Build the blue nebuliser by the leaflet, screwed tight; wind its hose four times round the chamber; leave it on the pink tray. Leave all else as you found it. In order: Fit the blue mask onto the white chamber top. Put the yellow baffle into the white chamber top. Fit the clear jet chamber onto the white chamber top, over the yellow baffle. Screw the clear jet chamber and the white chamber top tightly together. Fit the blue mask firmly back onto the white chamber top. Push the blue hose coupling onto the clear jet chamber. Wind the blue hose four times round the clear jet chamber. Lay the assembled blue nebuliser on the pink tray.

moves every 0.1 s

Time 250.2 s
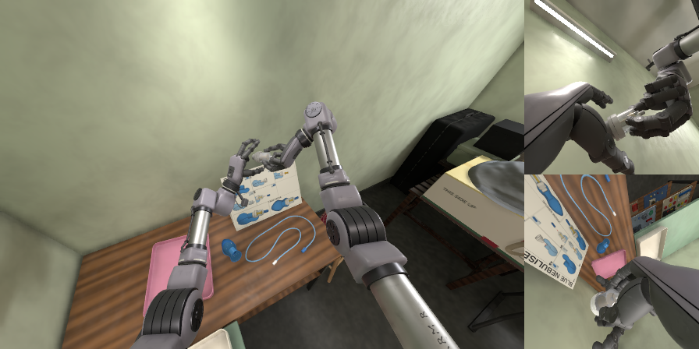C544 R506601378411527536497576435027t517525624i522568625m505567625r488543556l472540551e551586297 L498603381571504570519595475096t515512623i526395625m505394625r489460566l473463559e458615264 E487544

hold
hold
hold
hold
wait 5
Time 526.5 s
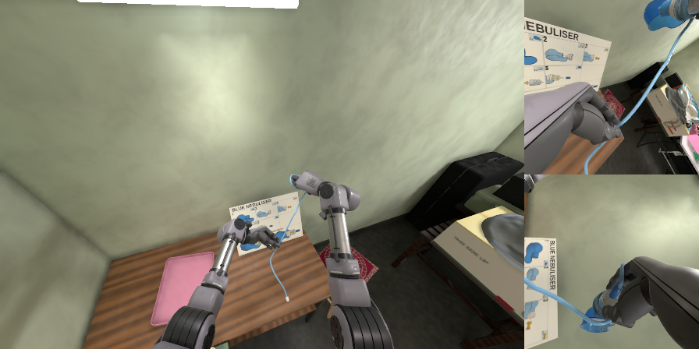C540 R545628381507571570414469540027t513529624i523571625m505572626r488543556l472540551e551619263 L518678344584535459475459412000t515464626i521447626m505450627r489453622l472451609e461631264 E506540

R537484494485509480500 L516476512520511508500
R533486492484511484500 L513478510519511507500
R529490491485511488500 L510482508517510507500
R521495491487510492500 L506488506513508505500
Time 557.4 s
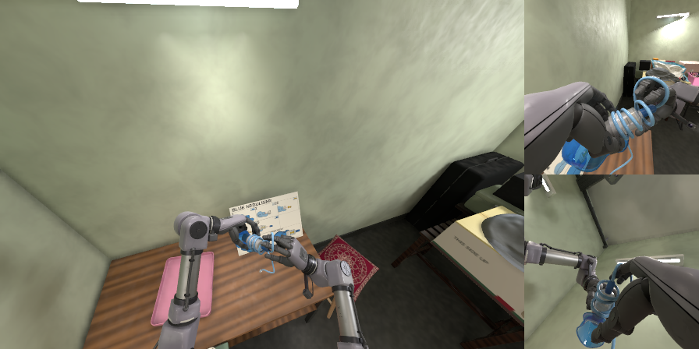C540 R505644319405509531490400500091t515494624i525599625m505603625r489540566l473538559e555652228 L491643327555580476442516420036t515481624i523425625m505436625r488457555l472460550e450646249 E506540

R499503501500500503500t500497500i500503500
R499503501501500502500t501497500i500502500m500501500
R499503501501500502500t501497500i500502500m500502500
R499503501501500502500i500502500m500503500
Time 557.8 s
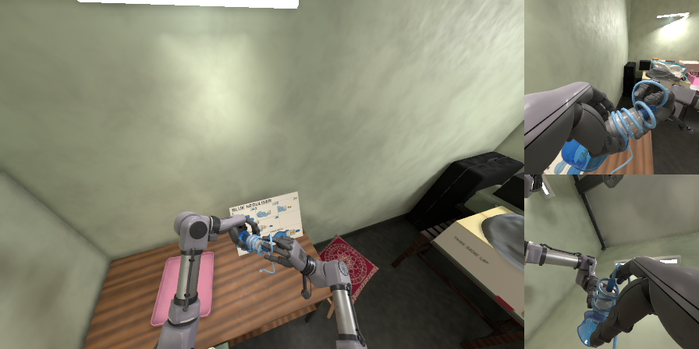C540 R505645319405506531494400499096t515491624i526603625m505603625r489540566l473538559e555651229 L491643327555580476442516420036t515481624i523425625m505436625r488457555l472460550e450646249 E506540

R499502501501500502500
hold
hold
hold
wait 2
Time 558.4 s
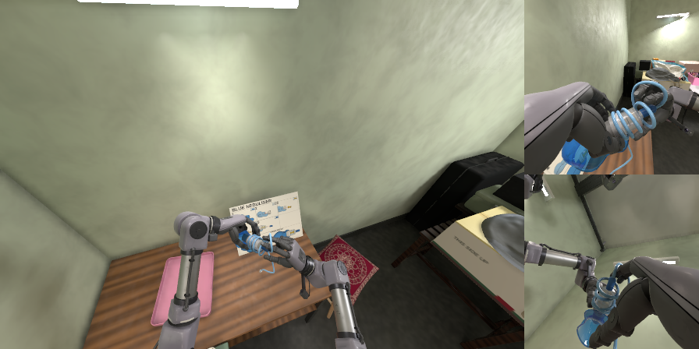C540 R504645319405504531495400498096t515490623i526604625m505605626r489540566l473538559e555651230 L491643327555580476442516420036t515481624i523425625m505436625r488457555l472460550e450646249 E506540

hold
hold
hold
hold
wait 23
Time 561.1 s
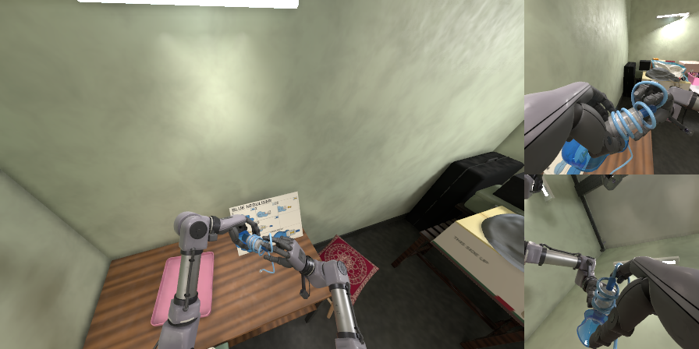C540 R504645319405504531495400498096t515490623i526604625m505605626r489540566l473538559e555651230 L491643327555580476442516420036t515481624i523425625m505436625r488457555l472460550e450646249 E506540

hold
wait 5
R502500500500499500500
R504500500500498500500
R505499501500497501500
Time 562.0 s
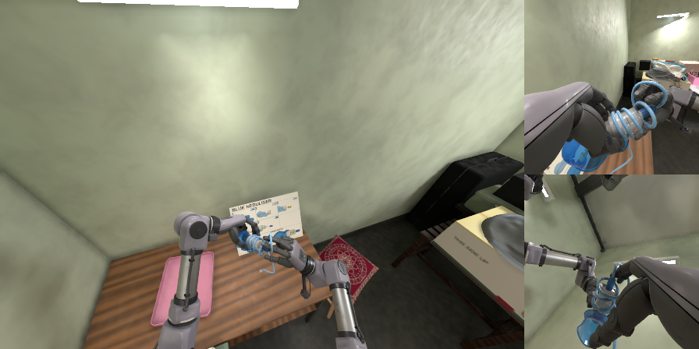C540 R505645319405504530495400498096t515490623i526604625m505605626r489540566l473538559e556651231 L491643327555580476442516420036t515481624i523425625m505436625r488457555l472460550e450646249 E506540

R505498501
R503499501500498500500
hold
hold
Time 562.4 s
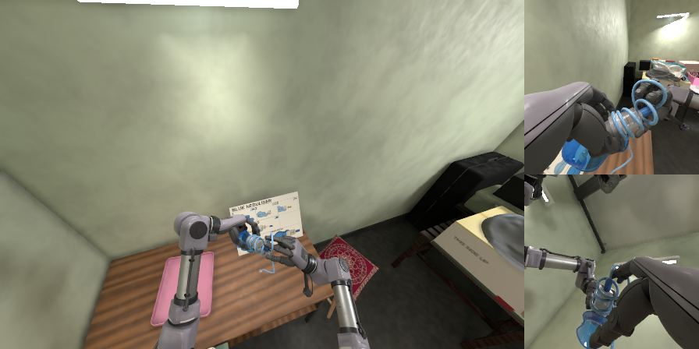C540 R506645319404503527496400498096t515490623i526604625m505605626r489540566l473538559e557649232 L491643327555580476442516420036t515481624i523425625m505436625r488457555l472460550e450646249 E506540

hold
hold
hold
hold
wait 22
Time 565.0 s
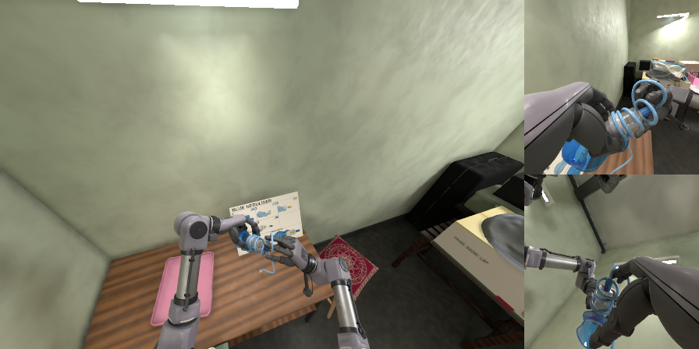C540 R506645319404503527496400498096t515490623i526604625m505605626r489540566l473538559e557650232 L491643327555580476442516420036t515481624i523425625m505436625r488457555l472460550e450646249 E506540

hold
hold
hold
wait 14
R496500500500503500500t500502501i500497501m500497500
